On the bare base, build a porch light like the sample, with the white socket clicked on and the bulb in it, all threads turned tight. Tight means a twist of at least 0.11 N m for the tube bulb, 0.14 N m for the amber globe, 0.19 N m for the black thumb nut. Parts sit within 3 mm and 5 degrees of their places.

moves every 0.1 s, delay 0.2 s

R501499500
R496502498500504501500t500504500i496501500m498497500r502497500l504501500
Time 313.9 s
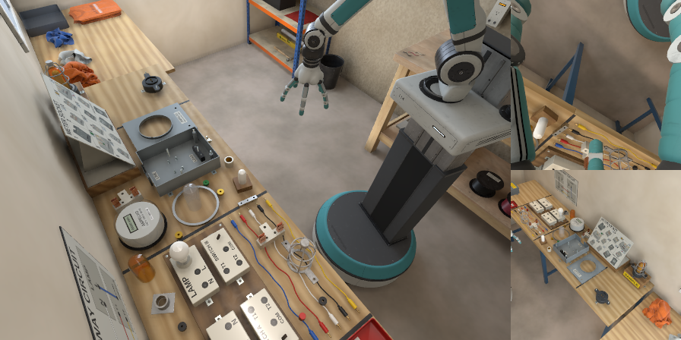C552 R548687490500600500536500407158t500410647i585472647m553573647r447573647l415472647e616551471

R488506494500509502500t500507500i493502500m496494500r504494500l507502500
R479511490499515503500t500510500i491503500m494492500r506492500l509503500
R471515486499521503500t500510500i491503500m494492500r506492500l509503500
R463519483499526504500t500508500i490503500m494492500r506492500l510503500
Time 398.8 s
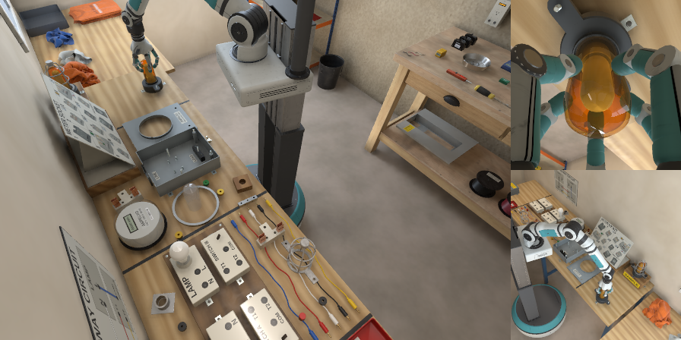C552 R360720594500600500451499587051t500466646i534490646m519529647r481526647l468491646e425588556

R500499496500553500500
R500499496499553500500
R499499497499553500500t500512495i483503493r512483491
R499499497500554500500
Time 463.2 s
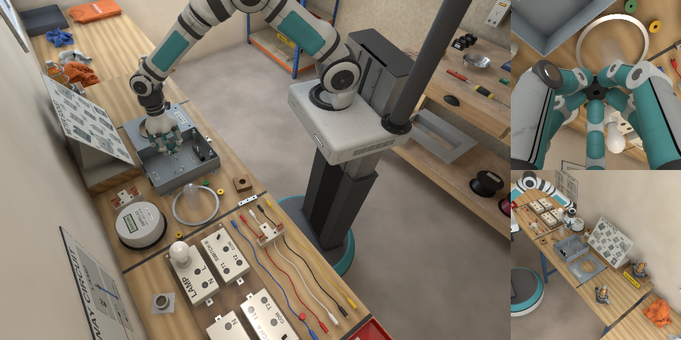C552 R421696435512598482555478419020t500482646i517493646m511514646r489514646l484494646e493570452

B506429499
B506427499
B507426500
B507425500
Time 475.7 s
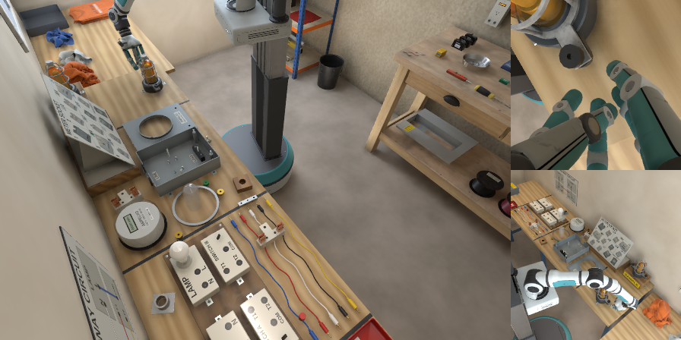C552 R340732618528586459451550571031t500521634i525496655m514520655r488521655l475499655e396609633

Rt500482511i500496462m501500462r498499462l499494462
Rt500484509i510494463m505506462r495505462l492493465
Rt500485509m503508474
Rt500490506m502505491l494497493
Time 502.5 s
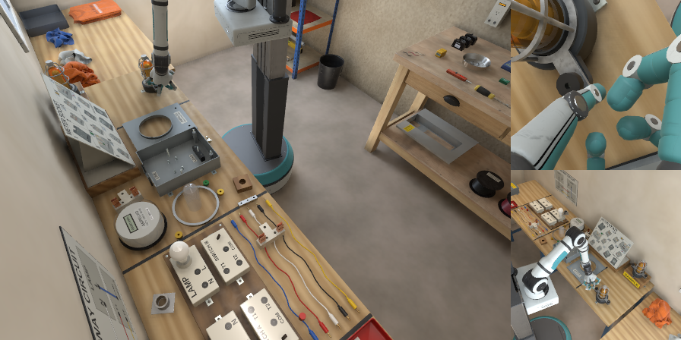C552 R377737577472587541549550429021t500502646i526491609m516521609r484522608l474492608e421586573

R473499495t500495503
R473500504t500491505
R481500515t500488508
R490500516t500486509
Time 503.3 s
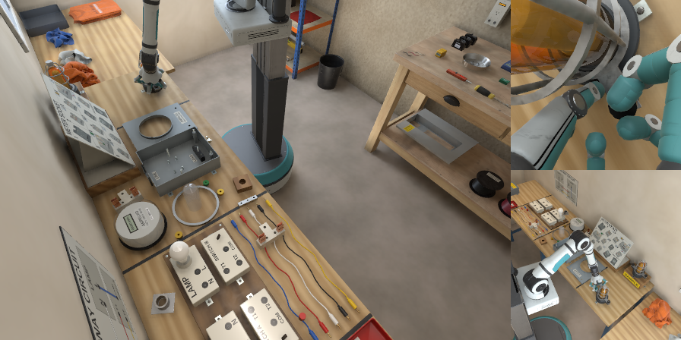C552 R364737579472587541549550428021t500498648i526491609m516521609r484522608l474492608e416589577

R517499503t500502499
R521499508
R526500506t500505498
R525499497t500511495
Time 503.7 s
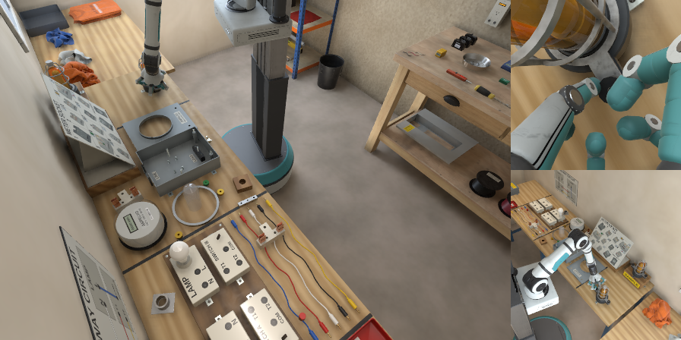C552 R368737578471586541549550429025t500492650i526491609m516521609r484522608l474492608e418588575

R519499488t500514494
R511499487t500511495
R505500497t500509495
R501500507t500502499
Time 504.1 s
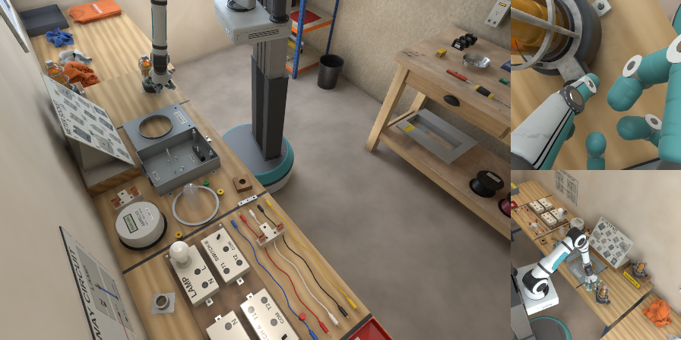C552 R376737577471587541549550429022t500496649i526491609m516521609r484522608l474492608e421587573

R495499512t500499500
R490499508
R484499499
R480499494
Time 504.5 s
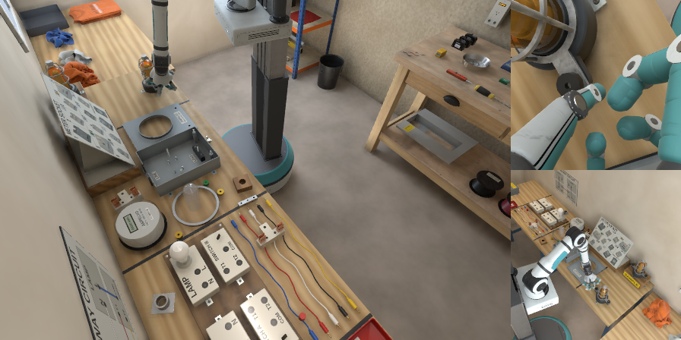C552 R377737577471587541549550429021t500502646i526491609m516521609r484522608l474492608e421586573

R473499495t500496503
R474499505
R481500515t500489508
R490501516t500487509
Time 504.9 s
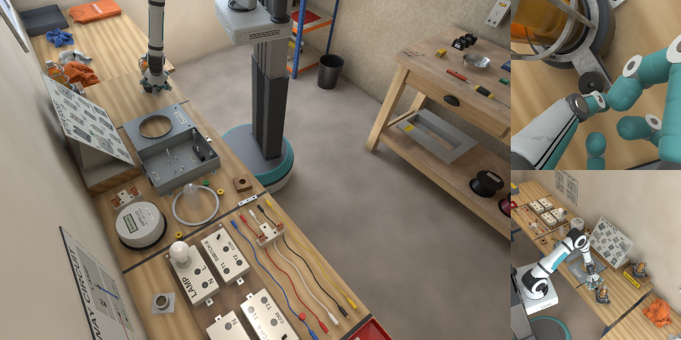C552 R370737576472587541549550429028t500512638i526491609m516521609r484522608l474492608e419588574

R497500506t500489506
R501498495t500495502
R506499491t500499500
R511500495t500502499
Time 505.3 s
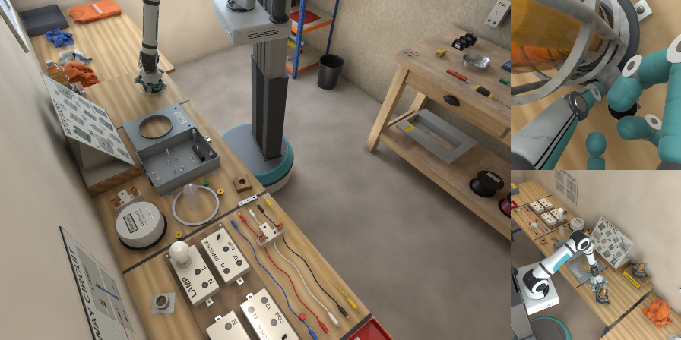C552 R364737579472587541549550429021t500498648i526491609m516521609r484522608l474492608e416589577

R517500503
R521499508
R526499506t500506497
R525499497t500510495
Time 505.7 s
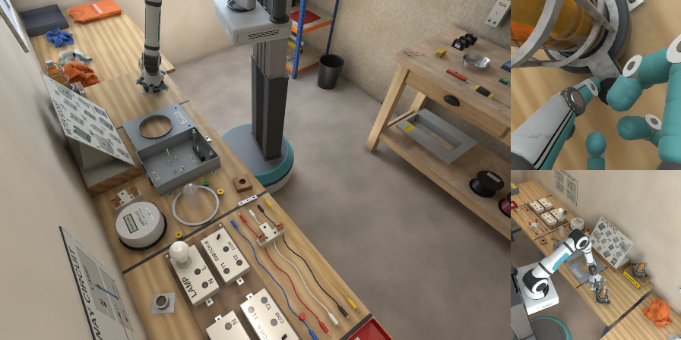C552 R367737577471587541549550429023t500494649i526491609m516521609r484522608l474492608e418589575

R518499487t500512494
R512499485t500513494
R508499493t500509495
Rt500502499
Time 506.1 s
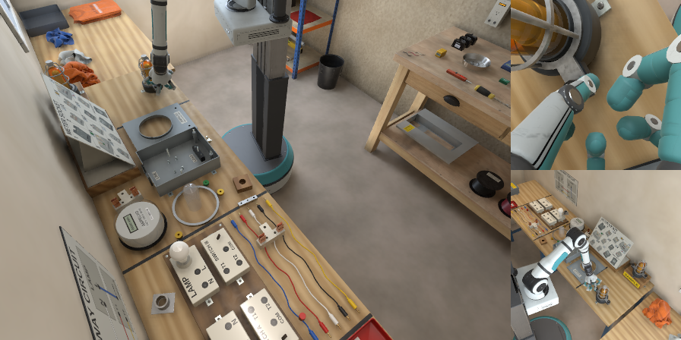C552 R377737576471587541549550429021t500498647i526491609m516521609r484522608l474492608e422587571

R498499499t500499501
R495499496t500497502
hold
hold
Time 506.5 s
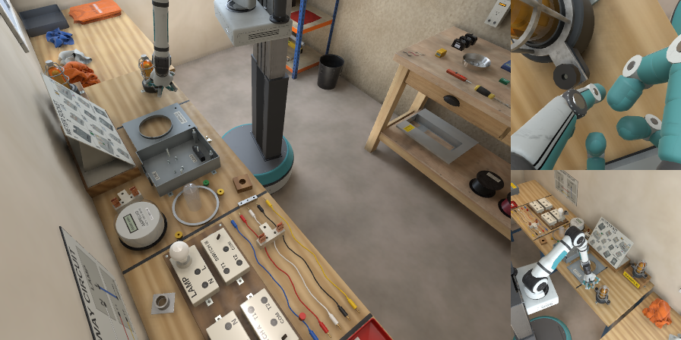C552 R378737574471587541549550429021t500502646i526491609m516521609r484522608l474492608e422587571

R501499501
hold
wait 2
R500499503
R500499504
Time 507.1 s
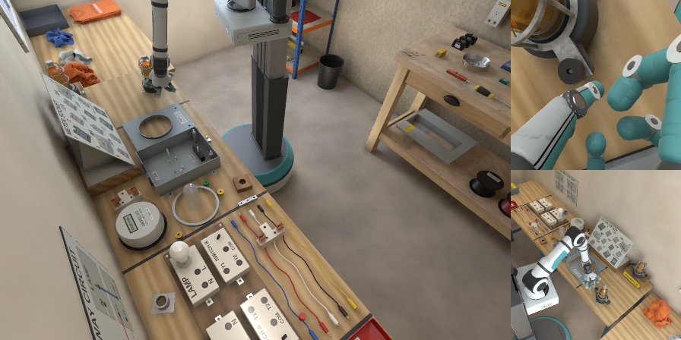C552 R377737573472587541549550429020t500500647i526491609m516521609r484522608l474492608e422587571

hold
R501499502
hold
hold
R493499505
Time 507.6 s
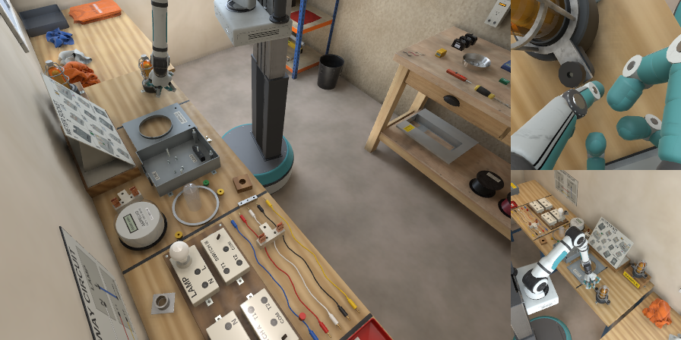C552 R377737574472587541549550429020t500500647i526491609m516521609r484522608l474492608e422587571

R486499508
R486500507
R486499504
R483500504t500494503
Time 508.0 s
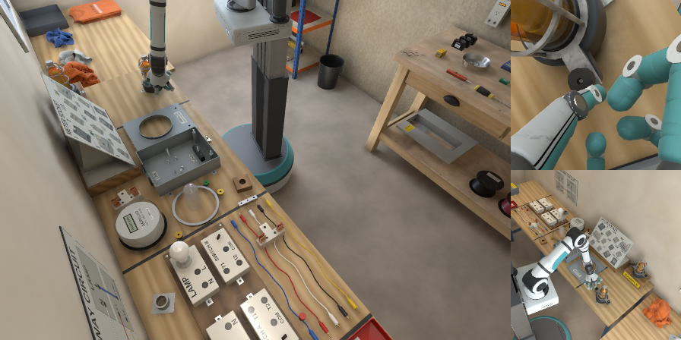C552 R373737576472587541549550429025t500507642i526491609m516521609r484522608l474492608e420588573

R481500508t500488507
R483500514
R488500517t500482511
R495500510t500487507
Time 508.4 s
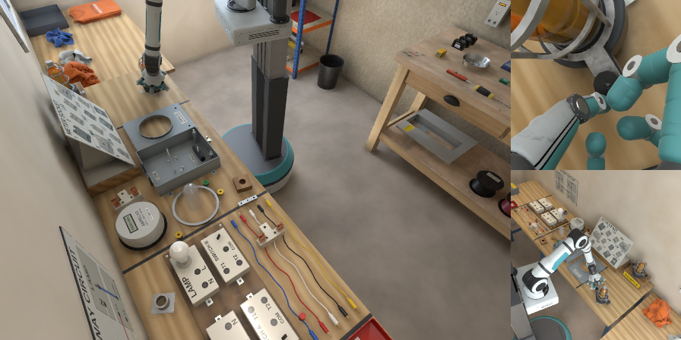C552 R366737576471587541549550429027t500511639i526491609m516521609r484522608l474492608e418589574

R499499497t500496502
R504499491t500503499
R509499493t500504498
R516499501t500504498
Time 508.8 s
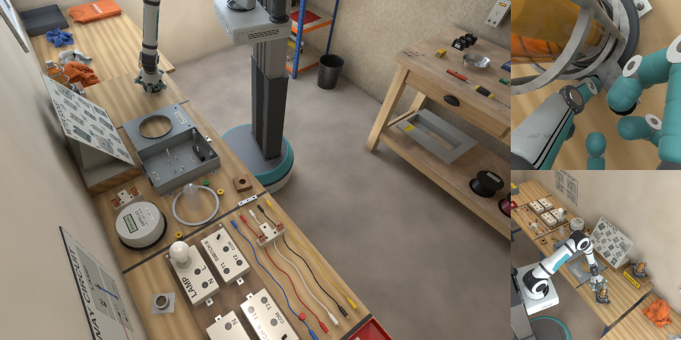C552 R364737578472587541549550429022t500496649i526491609m516521609r484522608l474492608e416590576

R521499508
R525500507
R525499499t500508496
R520499489
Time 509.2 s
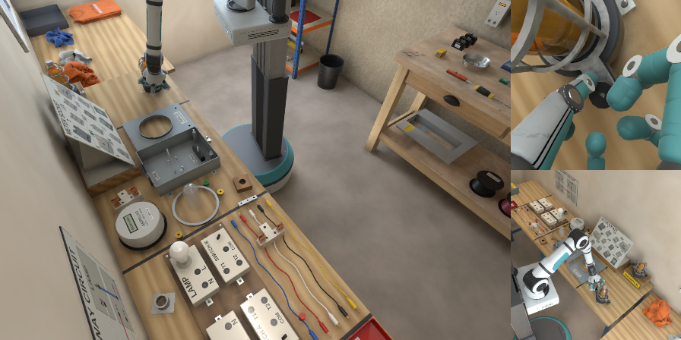C552 R371737579471586541549550429028t500488652i526491609m516521609r484522608l474492608e419587575

R513499485t500512494
R508499490t500511494
R506499500t500505498
R499499502t500501500
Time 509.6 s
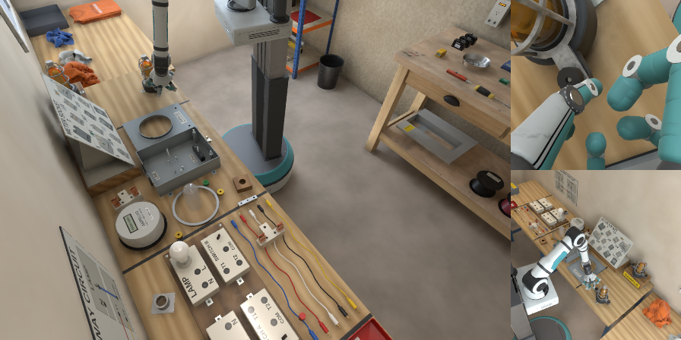C552 R378737574471586541549550429020t500500646i526491609m516521609r484522608l474492608e422587571

R491499501t500498501
R486499503
R484499506
R484499505
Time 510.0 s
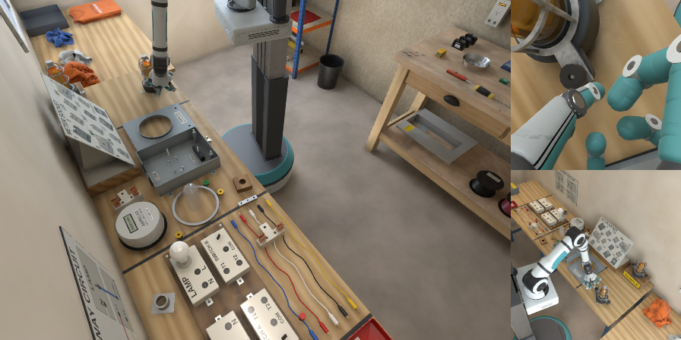C552 R375737575472587541549550429020t500500646i526491609m516521609r484522608l474492608e421587572

R483499503t500496503
R484500506
R485500510
R488500515t500486509
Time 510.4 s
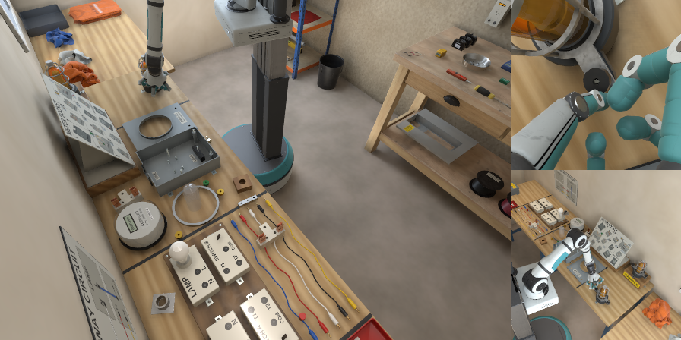C552 R368737575472587541549550429027t500512639i526491609m516521609r484522608l474492608e418589574

R492500516t500484510
R495500509t500487507
R496499500t500497502
R503499500t500503499
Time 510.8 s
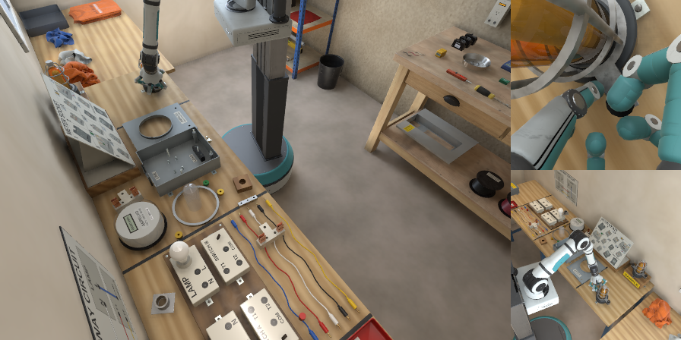C552 R364737580472587541549550429022t500496649i526491609m516521609r484522608l474492608e416589577

R510499503t500504498
R515499501t500503498
R518499498
R518499498
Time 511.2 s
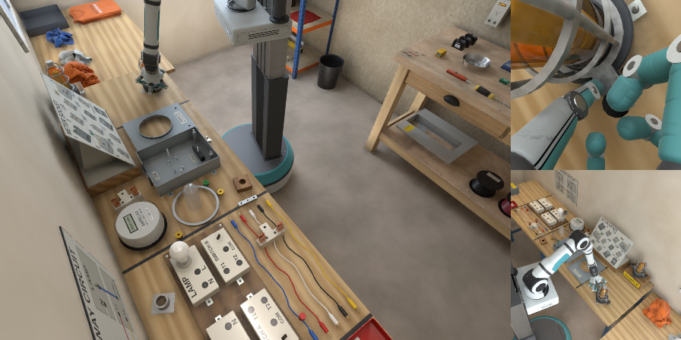C552 R367737580471587541549550429021t500498648i526491609m516521609r484522608l474492608e417588576

R517499499
R516499495t500508496
R515499491t500511495
R512499487t500513494
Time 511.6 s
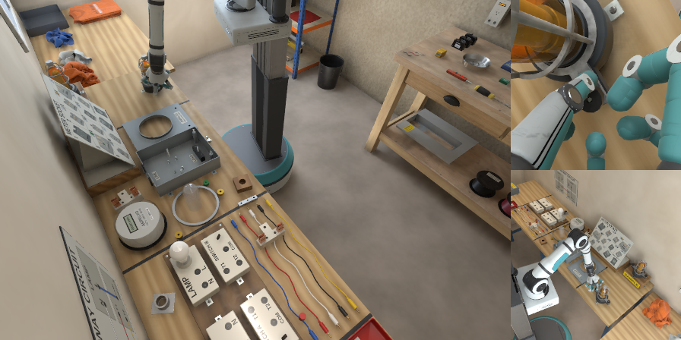C552 R373737579472586542549550429028t500488652i526491609m516521609r484522608l474492608e419587574

R509498486t500513494
R508499494t500509495
R506499502t500501499
R499499503t500498501
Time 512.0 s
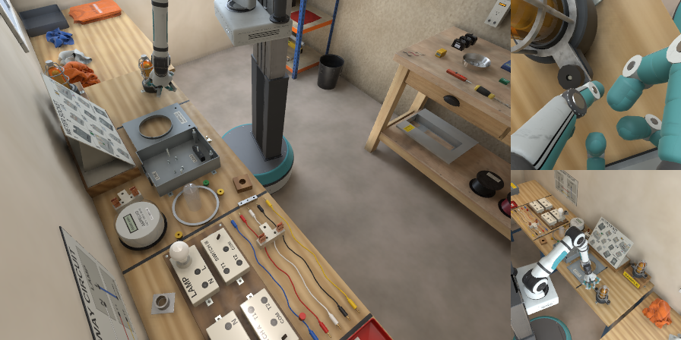C552 R378737574471586541549550429021t500502646i526491609m516521609r484522608l474492608e422587571

R491499500
R486500502
R483499505
R484499506
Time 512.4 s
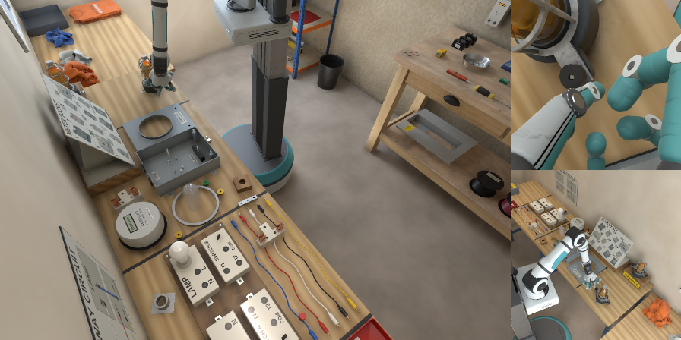C552 R375737575472587541549550429020t500500646i526491609m516521609r484522608l474492608e421588572

R484499504t500495503
R484499506t500493504
R484500509t500491506
R486500514t500487508
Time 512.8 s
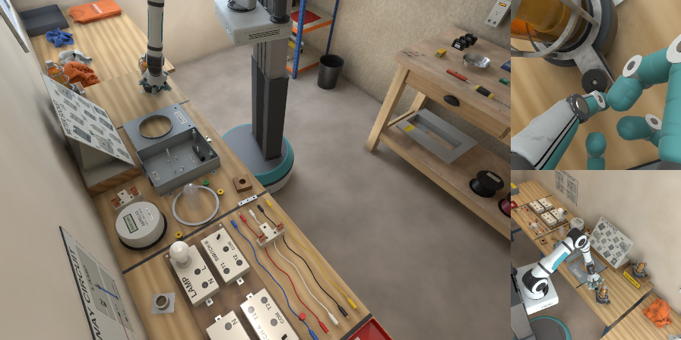C552 R369737575472587541549550429028t500512638i526491609m516521609r484522608l474492608e418589574

R489500516t500484511
R490500511t500479514
R496501505t500480513
R503500503t500487507
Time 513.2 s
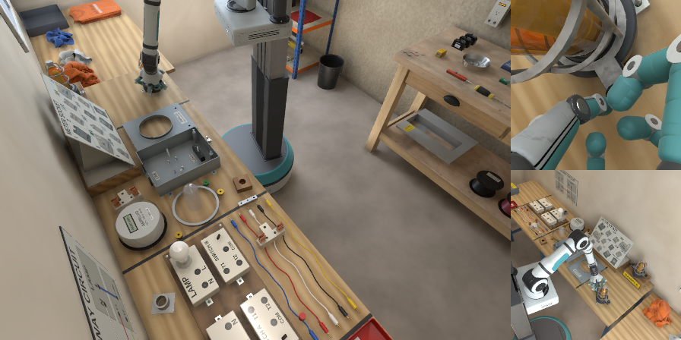C552 R364737579472587541549550428023t500506643i526491609m516521609r484522608l474492608e416589577

R511499503t500499500
R516499500t500504498
R518499497t500505498
R517499497t500502499
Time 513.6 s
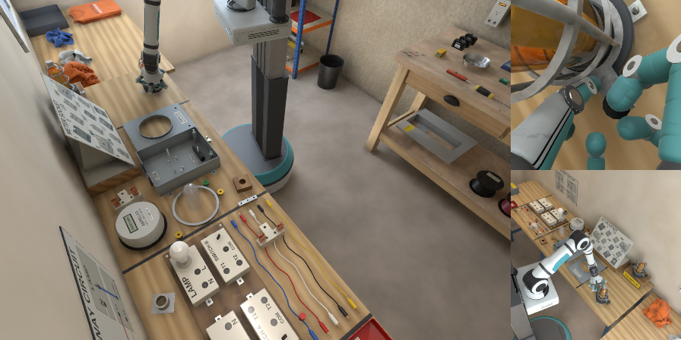C552 R367737580472587541549550429022t500497648i526491609m516521609r484522608l474492608e417589576

R517499499t500506497
R518499497
R517499493t500515493
R513499488t500517492
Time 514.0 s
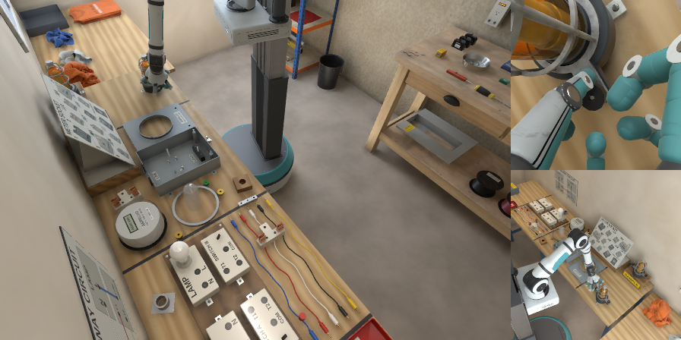C552 R373737579471586541549550429029t500486653i526491609m516521609r484522608l474492608e419587574

R510499486t500519491
R508499493
R506500501t500499500
R500499500t500496502
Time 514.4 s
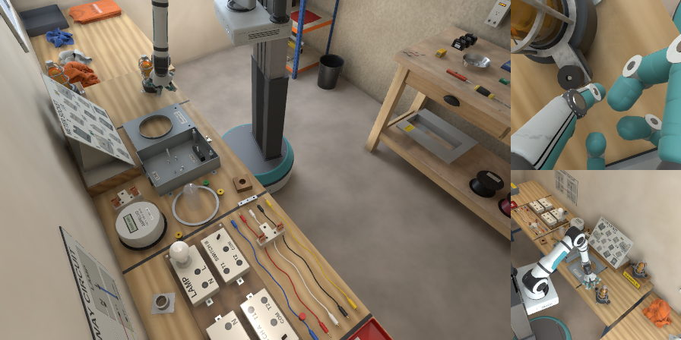C552 R378737574471586541549550429022t500504645i526491609m516521609r484522608l474492608e422587571

R495499496
R496499496
Rt500499501
hold
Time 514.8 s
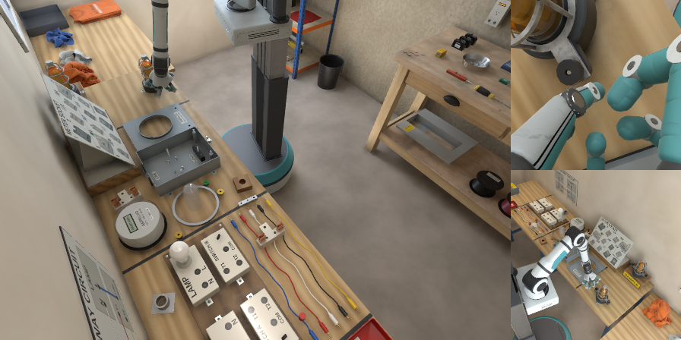C552 R377737573472587541549550429020t500501646i526491609m516521609r484522608l474492608e422587571

hold
R502499508
R503499514
R501499515
R498499512
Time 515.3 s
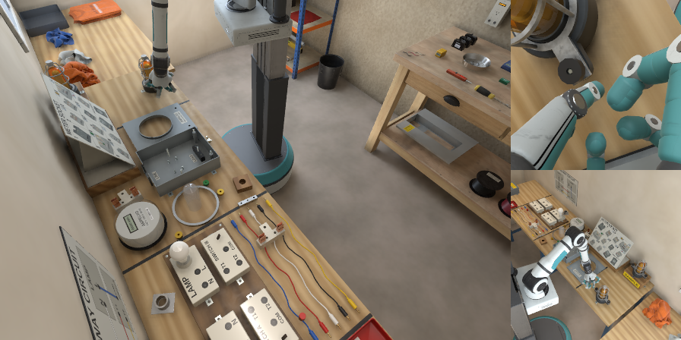C552 R377737574472587541549550429020t500500647i526491609m516521609r484522608l474492608e422587571

R496499507
R495499503
R493499498
R492499496
